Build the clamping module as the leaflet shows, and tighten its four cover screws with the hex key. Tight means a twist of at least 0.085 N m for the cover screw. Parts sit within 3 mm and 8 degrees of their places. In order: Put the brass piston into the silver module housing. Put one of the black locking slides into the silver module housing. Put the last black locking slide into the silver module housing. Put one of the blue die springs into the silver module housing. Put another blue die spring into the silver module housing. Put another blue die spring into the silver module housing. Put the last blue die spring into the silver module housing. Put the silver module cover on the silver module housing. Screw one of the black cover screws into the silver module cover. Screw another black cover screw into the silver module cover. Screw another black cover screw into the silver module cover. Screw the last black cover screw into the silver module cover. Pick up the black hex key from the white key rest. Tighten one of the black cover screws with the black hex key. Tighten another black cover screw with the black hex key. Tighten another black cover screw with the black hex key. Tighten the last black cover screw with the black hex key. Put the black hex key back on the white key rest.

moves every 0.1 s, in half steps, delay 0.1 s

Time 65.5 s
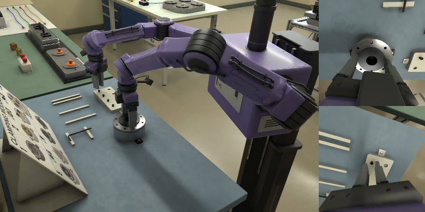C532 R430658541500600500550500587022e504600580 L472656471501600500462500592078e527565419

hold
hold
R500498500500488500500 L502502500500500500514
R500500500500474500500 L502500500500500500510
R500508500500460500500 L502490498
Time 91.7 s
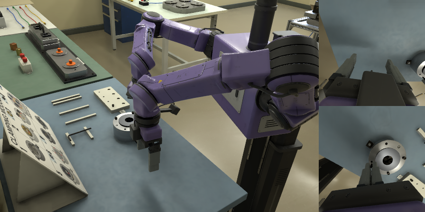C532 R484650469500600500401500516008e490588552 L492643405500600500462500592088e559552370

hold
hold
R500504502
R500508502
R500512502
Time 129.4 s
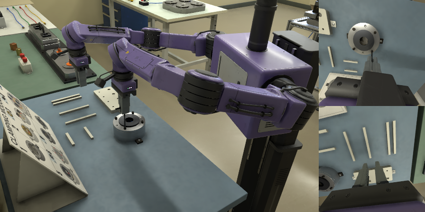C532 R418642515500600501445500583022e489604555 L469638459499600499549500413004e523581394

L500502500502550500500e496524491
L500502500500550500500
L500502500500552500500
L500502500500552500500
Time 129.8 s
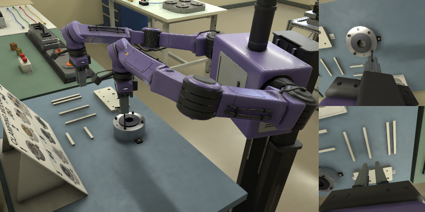C532 R418642515500600501445500583022e489604555 L469638459499600500522500403004e522584393

L500502500500552500500
L500502500502556500500e495526495
L500502500502584500500
L500502500502616500500e494552492
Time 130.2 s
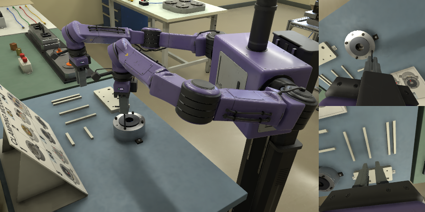C532 R418642515500600501445500583022e489604555 L469638459499600500492499400004e522587393

L498502500500642500500
L498500500500644500500e494558501
L498494500500606500500
L500488500502550500500
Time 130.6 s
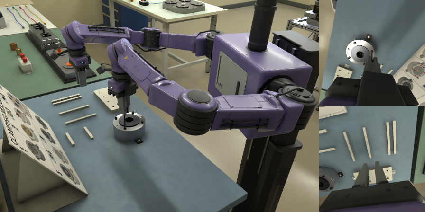C532 R418642515500600501445500583022e489604555 L469638458499600500429500429004e521594393

L500488500502472500500
L502488500502408500500e505460497
L502496500500366500500e506450499
L502498502500348500500
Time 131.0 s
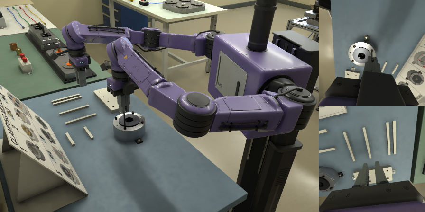C532 R418642515501600501445500583022e489604555 L469637458499600501426500432004e521594393

L500500502500346500500e509444506
L500498500500350500500
L500498500500378500500
L500498500500410500500e506470508
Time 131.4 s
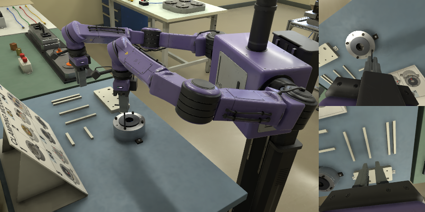C532 R418642515501600501445500583022e489604555 L469637459499600500504500400004e522585393

L500500500500436500500
L500500500500446500500
L500498500500448500500
L500500500500448500500
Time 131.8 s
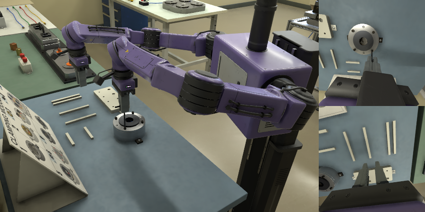C532 R418642515501600501445500583022e489604555 L469637459499600500549500413004e523580394

L500498500500448500500
L500500500500450500500e503486505
L500498500500450500500
L500500500500450500500
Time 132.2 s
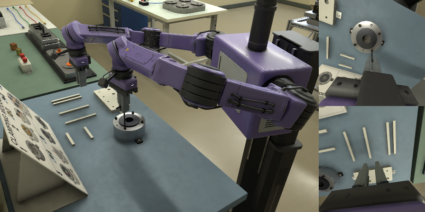C532 R418642515501600501445500583022e489604555 L469637459499600499572500431004e524577396

L500500500500450500500
L500500500500444500500
L502500500500416500500e509474512
L500500500500384500500
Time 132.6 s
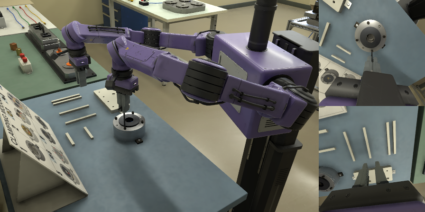C532 R418642515501600501445500583022e489604555 L469637459500600499589500455004e525574397

L500498500500358500500e517458526
L498498500500348500500
L500498500500346500500
L498498500500346500500e521456535
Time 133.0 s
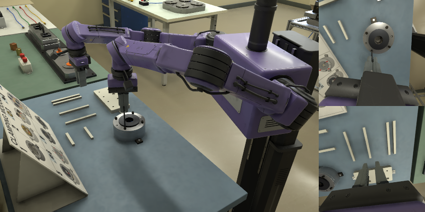C532 R418642515501600501445500583022e489604555 L469637459500600499597500525004e527567401

L498498498500346500500
L498500498500344500500
L500500498500344500500e525462543
L500500498500344500500
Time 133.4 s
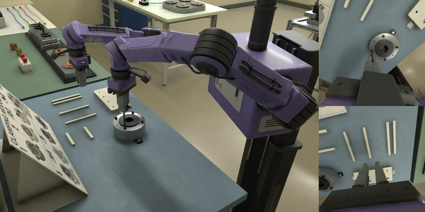C532 R418642515501600501445500583022e489604555 L469637459501600499541500591004e531560407

L500498498500346500500
L500498498500346500500
L500498498500346500500e527474551
L500500500500354500500
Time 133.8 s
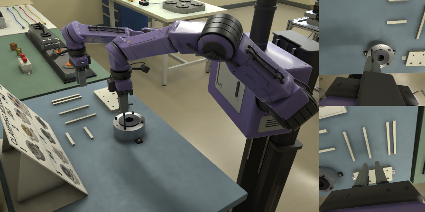C532 R418642515501600501445500583022e489604555 L469637458501600500465500594004e535554416

L500500500500396500500
L500502498
L500508498e498502498
L502514498e494506488
